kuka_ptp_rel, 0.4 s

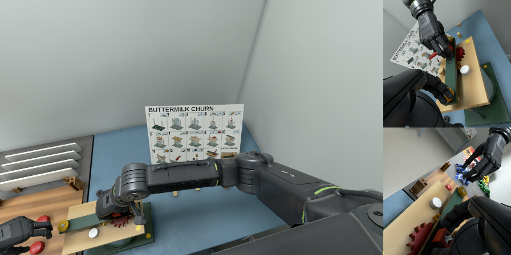R joints 41 8 -81 102 41 -61 -6, 312 168 224, 7 2 -100, -2 100 2, 31, tips 13 18 105, 20 61 106, 5 62 106, -9 35 51, -18 33 47. L joints -52 57 32 120 94 -61 -65, 282 360 252, 0 0 -100, -45 90 0, 38, tips 13 -14 104, 20 -64 105, 5 -65 105, -8 -34 55, -18 -33 50. Torso joints 925. Base. Camera 125 -16 809, 60 -16 -79, -25 -97 0

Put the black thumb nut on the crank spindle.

R: PTP_REL {A1 2.16, A2 0.45, A3 1.80, A4 3.50, A5 2.06, A6 -3.55, A7 1.34}
R: GRIP(31.3)
R: SET_ring({ring_x 0.1, ring_y 0.3, ring_z 2.0})
L: PTP_REL {A1 9.89, A2 6.82, A3 -10.50, A4 -2.65, A5 -0.59, A6 4.98, A7 2.01}
L: GRIP(42.5)
L: SET_thumb({thumb_x -0.6, thumb_y 2.1, thumb_z 0.0})
L: SET_index({index_x 0.2, index_y -2.6, index_z 0.0})
L: SET_middle({middle_x -0.1, middle_y -3.7, middle_z -0.1})
